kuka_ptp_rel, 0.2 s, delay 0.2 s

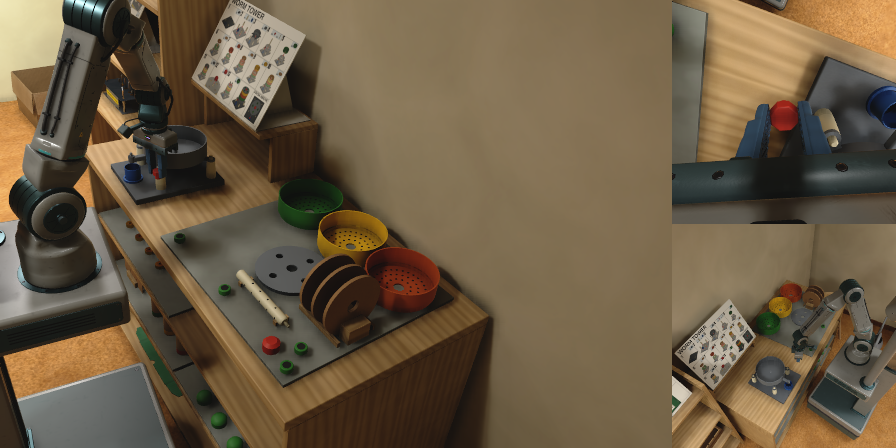R joints -15 19 33 126 -17 39 -151, 340 270 125, 0 0 -100, -51 86 0, 25. Torso joints 448. Camera 21 -1099 942, 45 69 -57, 87 -48 11

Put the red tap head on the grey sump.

PTP_REL {A1 -3.81, A2 3.67, A3 2.65, A4 -5.43, A5 -3.03, A6 3.84, A7 -3.84}
GRIP(13.2)
